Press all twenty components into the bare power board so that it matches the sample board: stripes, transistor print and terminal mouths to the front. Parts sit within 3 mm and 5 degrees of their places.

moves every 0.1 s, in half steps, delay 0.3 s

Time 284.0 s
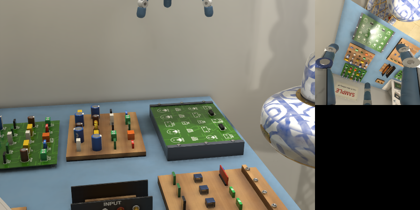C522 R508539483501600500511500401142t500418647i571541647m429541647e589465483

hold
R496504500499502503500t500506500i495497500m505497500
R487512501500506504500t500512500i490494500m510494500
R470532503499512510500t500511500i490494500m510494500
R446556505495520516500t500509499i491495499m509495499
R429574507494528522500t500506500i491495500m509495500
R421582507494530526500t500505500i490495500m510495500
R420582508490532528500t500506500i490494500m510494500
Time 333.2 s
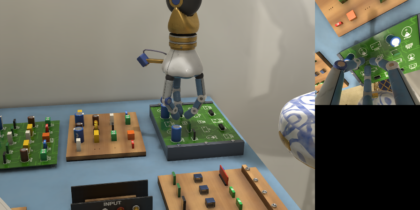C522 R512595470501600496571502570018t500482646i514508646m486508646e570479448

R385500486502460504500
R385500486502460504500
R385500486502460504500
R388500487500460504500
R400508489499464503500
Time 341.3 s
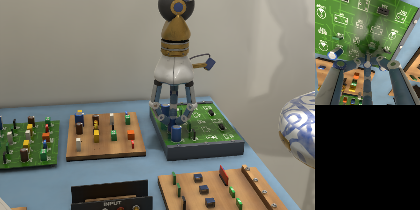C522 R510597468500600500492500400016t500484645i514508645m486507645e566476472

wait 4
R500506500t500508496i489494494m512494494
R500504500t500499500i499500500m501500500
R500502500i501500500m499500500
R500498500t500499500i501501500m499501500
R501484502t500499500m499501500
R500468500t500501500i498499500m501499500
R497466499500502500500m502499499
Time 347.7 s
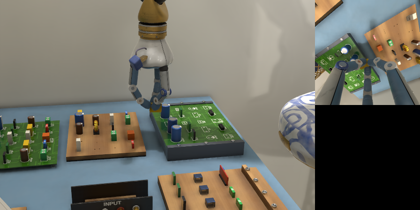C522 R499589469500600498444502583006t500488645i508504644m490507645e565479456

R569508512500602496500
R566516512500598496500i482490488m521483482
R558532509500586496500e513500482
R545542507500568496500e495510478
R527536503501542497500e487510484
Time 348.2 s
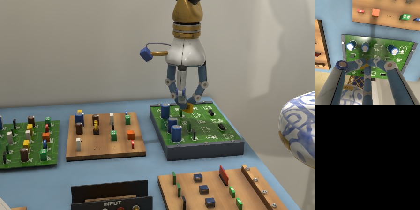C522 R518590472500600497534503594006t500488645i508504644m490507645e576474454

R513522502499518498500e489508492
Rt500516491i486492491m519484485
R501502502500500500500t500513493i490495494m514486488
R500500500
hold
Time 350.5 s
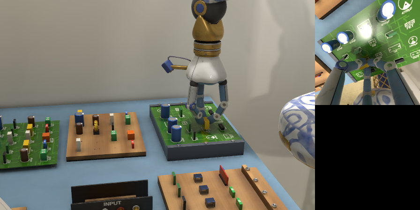C522 R528600474501600495575503566006t500488645i507504644m489506645e574476451

hold
hold
R500510500
R500514500
R500516500
R500518500t500517490i481489485m523487484
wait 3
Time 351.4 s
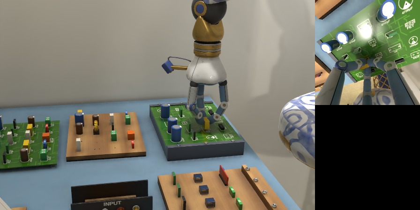C522 R528600474501600495575503566005t500488644i507504644m489506644e574476451

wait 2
Rt500509496i490494494m512493494
R500504500t500499500i499500500m501500500
R500502500i501500500m499500500
R500498500t500499500i501501500m499500500
R502478499t500499500
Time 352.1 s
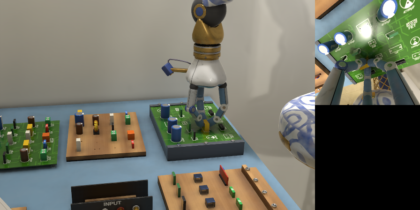C522 R528601474501600495575503566006t500488645i507504644m489506645e573476450

R498458501t500501499i499499499m501499499
R482450510502506499500m502499499
R460456522502514499500t500500501i503502501m500500501
R432474538502524499500t500498502i505503503m498501502
R408490553504532498500t500497502i506503503
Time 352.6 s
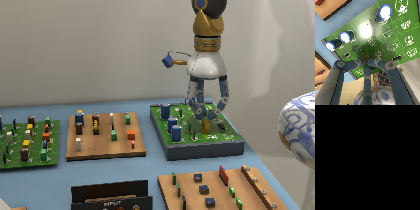C522 R527595474501600495575503566009t500486644i508505644m488507645e576474451

R395500558504536498500i504502502m498501501
R393502559503538501500t500498501i503501501
R396506560504538503500
R397514557504536503500
R409530550504532503500
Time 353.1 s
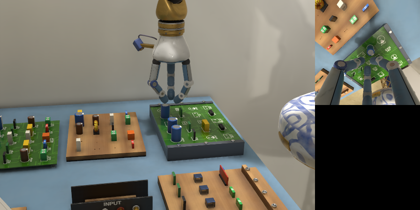C522 R506591486502600497590500544016t500484646i513508646m486508647e564482450

R426540541502526504500
R454534525502516504500
R481522511502508504500
R496510502
R498502501
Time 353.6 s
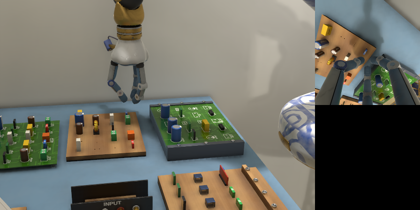C522 R483597499501600500598499517017t500483647i515508647m486508647e544500455

hold
hold
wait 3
R500506500
R500514500
R500522500
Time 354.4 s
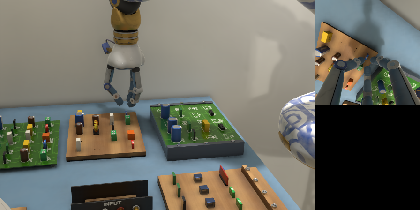C522 R482599500500600500599500515017t500483647i515508647m486508647e542503456

R500528500
R502526499
R500522500t500503500i497499500m503499500
R500514500t500505500i496498500m504497500
Rt500506500i495498500m505497500
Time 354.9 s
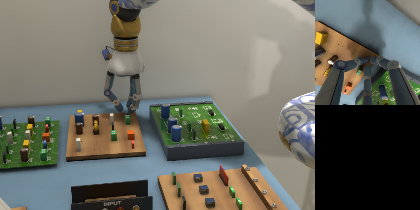C522 R481604500500600500599500515017t500483647i515508647m486508647e540505456

R500502500t500505500i495497500m505497500
Rt500501499i499499499m501499499
Rt500506496i492495495m508495495
Rt500513493i485491490m515491490
Rt500517490i482488487m518488487
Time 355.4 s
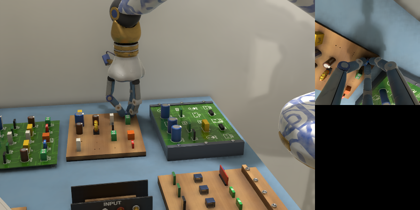C522 R481607500500600500599500515008t500488647i510507647m490506647e539507456

Ri487489490m514489490
Rt500516491i485490489
Rm513489490
hold
hold
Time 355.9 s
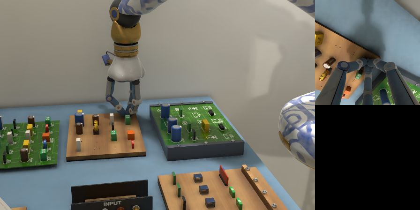C522 R481607500500600500599500515001t500490646i506505644m494505645e539507456

R502476499
R506450499500494500500m513488490
R518428492500472500500
R532424484499446498500
R549442477499422498500m512487490
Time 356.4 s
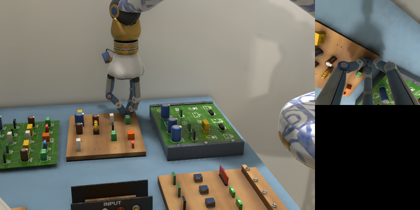C522 R482604500500600500599500516001t500490646i506505644m494505645e540506456

R559468474500406500500
R563488470500398500500e554444502
R564496467501396497500
R563500470501396497500
R564500471501396497500i486489489m511487491
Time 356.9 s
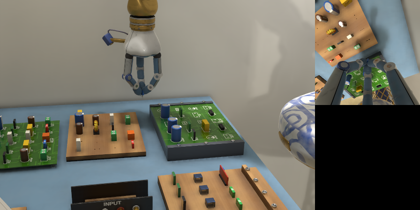C522 R493590494499600500571501571001t500490646i505505644m494505645e552490456

R563498470500396500500
R563498470500396500500
R563500470499398498500
R563500470501398497500
R563500470502398499500
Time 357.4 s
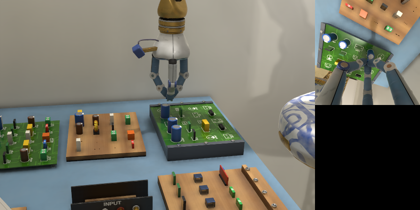C522 R510590486499600500483500599001t500489646i505505644m494505645e567477460

R563500470500398500500t501516491i486488489m510486491
R561504471499398498500
R560512472499400498500
R554528475501412497500
R544540480499430498500
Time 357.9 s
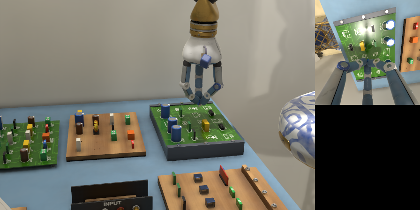C522 R527590478499600500410500544001t500489646i505505644m494504645e582469466

R525534488499458498500
R511520496500482500500
R504508498t501516491i487487489m509486492
hold
hold
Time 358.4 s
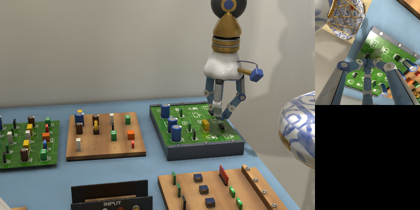C522 R538597473501600500401500483001t500489646i505505644m493504645e585468468

R500500500
hold
hold
hold
hold
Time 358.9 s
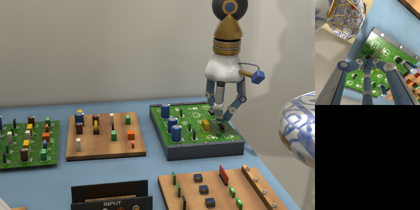C522 R538598473500600500402500483001t500489646i504505644m493503645e584468468

hold
R499500498500500496500t501517490i487487488m508487492
R499502498501500493500
R497504499502500495500
R497506499
R499508498
R500508500t501517490i488486488m508488493
R503510501t501517491i489491492m518491488
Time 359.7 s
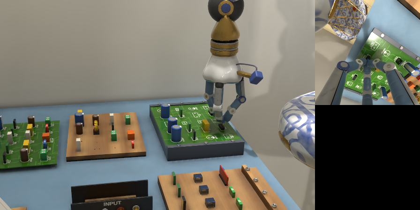C522 R538598473504600500402504483001t500489646i504505644m493503645e582469467

R503510501
R503508501
Rt501515491i491490492
Rt501516491
Rt501516491
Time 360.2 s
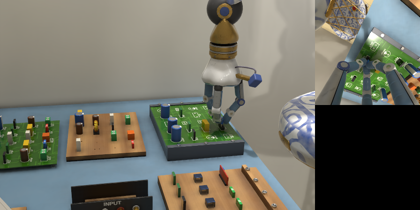C522 R537600473504600500402504483000t500490646i501505642m491503645e580469467

Rt501516491
Rt501516491
Rt501516491
Rt501516491
Rt501516491
R500510500
R500514500
R500516500
R500516500
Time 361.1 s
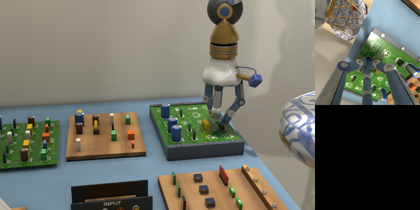C522 R538600473504600500402504483001t500490646i501506642m492503645e580470467

R500516500
hold
hold
hold
hold
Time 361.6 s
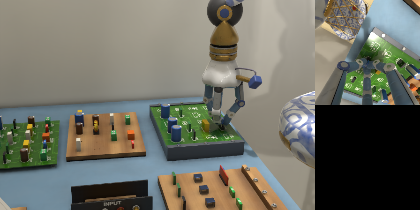C522 R538601473504600500402504483000t500490646i501505641m492503645e579470467

R500508500t500508497i495495497m510495495
R500506500t500501500i499500500m501500500
R500504500t500499500i501500500m499500500
R500498500t500499499i501501500m499501500
R500478500t500499499i501501500m498501500
R493458499500498500500t500502499i499499499m501499499
R466454496500492500500t500496500i505502501m496503500
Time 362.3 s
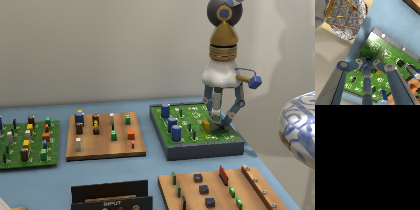C522 R538601473504600500402504483004t500487647i503506642m490504646e579470467

R430460493500484500500t500494500i509502503m495504500
R397476488500476500500t500493500i510502504
R378492485499472503500t500497500i508501503m497503501
R368500484497470504500i506501502
R366502485498468505500e418550484
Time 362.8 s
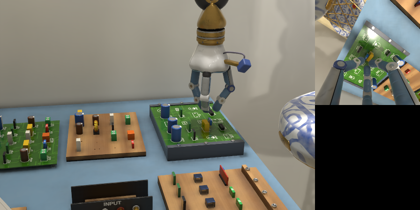C522 R527591472504600500403504475014t500482646i509508644m486507646e582469467

R369504486498468505500
R372510484500470504500
R386526488500474504500
R408538491498478505500
R444534494498486505500
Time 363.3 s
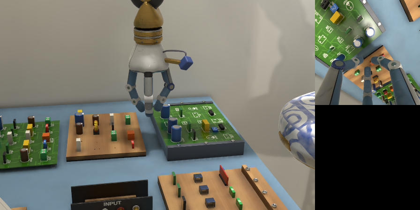C522 R493591467502600500414502449022t500480646i516509646m484509647e561481463

R476520497
R493508499
hold
hold
hold
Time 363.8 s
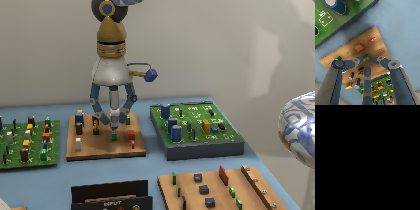C522 R476598466501600500422500438022t500480646i516510646m484509647e547494463

hold
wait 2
R501506502
R501514502
R500522500
R500526500
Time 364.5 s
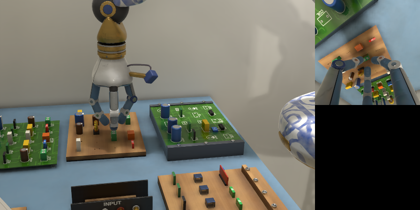C522 R476599466500600500422500438022t500480646i516510646m484509647e547494464

R500524500
R500520500t500502500i498499500m502498500
R500514500t500504500i496498500m504497500
Rm505497500
R500502500t500504500i496497500m505498500
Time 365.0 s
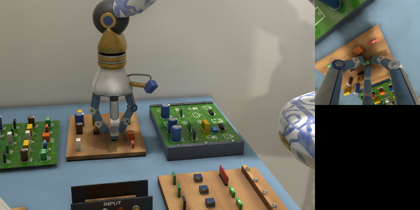C522 R476604466500600500422500438022t500481646i516510646m484509647e545496464

Rt500504500i497498500
Rt500503499i496497498m506496497
Rt500510494i486492491m516490489
Rt500512493i484491489m518488487
hold
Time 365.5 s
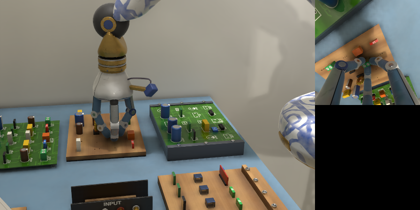C522 R476606466500600500422500438012t500485647i512507647m488507648e544497464

Rt500512494
hold
hold
R502474499
R504450500
R522430499
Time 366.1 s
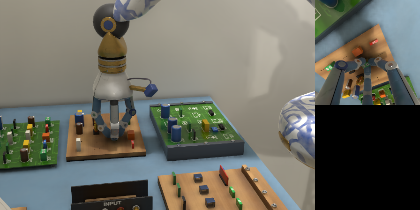C522 R476606466500600500422500438009t500486646i509505645m490506646e544497464

R545426498502500499500
R577446494t500514492i485492490m518488487
R601472492502498499500t500516491i482491488m520486485
R615490494t500518490i480489486m522485483
R619498492504498498500t500518489i479489485m523484481
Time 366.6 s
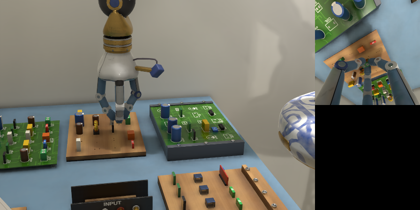C522 R481593466499600500422500438008t500486646i509505645m490506646e552489464

R620500491m523484482
R620502491i480489486
R620510493502500499500
R617520493504500498500
R601534492
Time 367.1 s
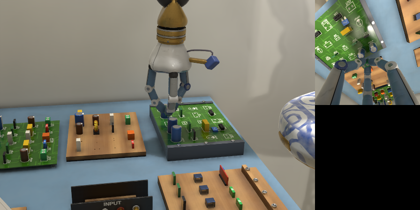C522 R510589463499600502423500437008t500487645i509505644m490506646e573473464

R581544494
R548536496501498497500
R521520497
R506510499t500516492i483491489m520485485
Rt500512494i487493493m516487489
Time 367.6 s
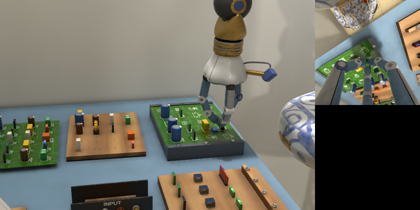C522 R537596462499600504423501437008t500487645i509505644m490506646e586468466

hold
Ri487493492m516487488
hold
hold
hold
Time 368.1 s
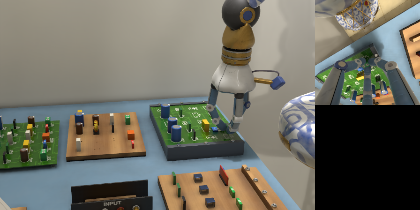C522 R540599461499600504423502436008t500486645i509505645m490506646e585468465

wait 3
R499502503500502500500
hold
R498504501
R500506500
R500508500
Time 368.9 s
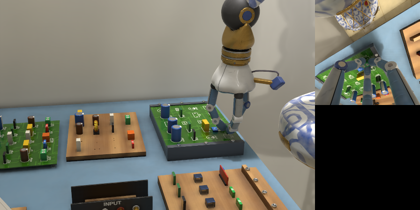C522 R540599462499600504423502437008t500486645i509505645m489506646e585468465

R500508500
R500510500t500515492i485492491m518485486
Rt500517490i483491489m521483484
Rt500519489i481490487m523482482
hold
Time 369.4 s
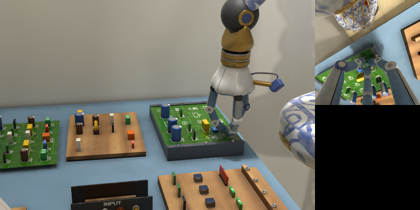C522 R540600461499600504423502437008t500486645i509505645m490506646e584469464

Rm523482481
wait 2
R500508500
R500512500
R500514500
R500514500
hold
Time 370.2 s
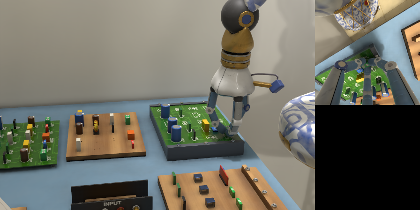C522 R540601461499600504423502437007t500487645i509505644m490506646e583469464

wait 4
Rt500510495i491495495m512490492
R501504502t500501500i499500500m501500500
R501502502t500499500i501500500m499500500
R498498501t500499500i501501500m499500500
R498478501498502501500t500498500i501501500m499500500
R494458501498508501500t500501499i499499499m501499499
